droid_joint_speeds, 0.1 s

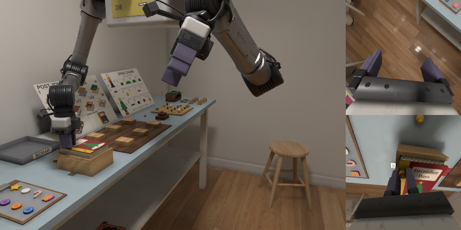R joints 7 26 -52 104 21 -88 -71, 306 -126 102, 0 0 -100, -83 -55 0, 17. L joints -18 29 26 143 42 -94 144, 330 380 383, 55 -8 -83, -63 -70 -34, 94. Torso joints 681. Base. Camera 758 720 443, -75 -61 -26, -63 78 -1

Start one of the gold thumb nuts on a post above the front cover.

[-0.36, -0.36, 0.59, 0.01, -0.36, -0.19, 1.58, 1.00, 0.00, 0.00, 0.00, 0.00, 0.00, 0.00, 0.00, 0.00, 0.000, 0.000, 0.000, 0.00]
